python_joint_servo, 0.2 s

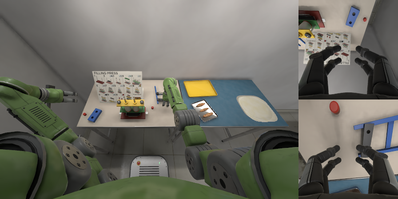R joints -6 14 53 18 31 -102 43, 588 -148 907, 0 0 -100, 99 -10 0, 40, tips 19 -28 147, 18 28 147, -18 28 146, -18 -28 146. L joints 48 -26 95 61 151 138 1, 442 461 1195, 50 -1 -87, 0 100 0, 36, tips 18 26 146, 18 -26 146, -18 -26 146, -18 26 147. Torso joints 837. Base. Camera 105 0 1672, 56 0 -83, -1 -100 0
right.servo_j([-0.097, 0.239, 0.917, 0.316, 0.547, -1.772, 0.752])
right.gripper.move(0.040)
right.move_thumb(0.019, -0.028, 0.147)
right.move_index(0.018, 0.028, 0.147)
right.move_middle(-0.018, 0.028, 0.146)
right.move_ring(-0.018, -0.028, 0.146)
left.servo_j([0.846, -0.456, 1.658, 1.066, 2.639, 2.402, 0.012])
left.gripper.move(0.036)
left.move_thumb(0.018, 0.026, 0.146)
left.move_index(0.018, -0.026, 0.146)
left.move_middle(-0.018, -0.026, 0.146)
left.move_ring(-0.018, 0.026, 0.147)
torso.move(0.837)
base.move(0.000, 0.000, 0.000)

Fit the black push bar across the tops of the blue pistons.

right.servo_j([-0.097, 0.264, 0.891, 0.306, 0.543, -1.763, 0.747])
right.move_thumb(0.018, -0.028, 0.146)
right.move_ring(-0.018, -0.027, 0.146)
left.servo_j([0.836, -0.442, 1.649, 1.056, 2.637, 2.395, 0.023])
left.move_ring(-0.018, 0.026, 0.146)
base.move(0.009, 0.001, -0.001)
